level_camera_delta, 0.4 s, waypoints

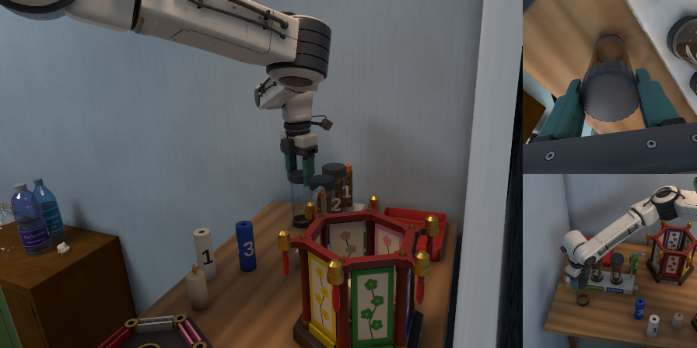R 74 355 985, 0 100 0, 58 0 -81, 56. Base. Camera 490, -3 32 95, 100 9 0

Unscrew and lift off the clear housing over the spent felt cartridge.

R500500500500500500514 B500500500
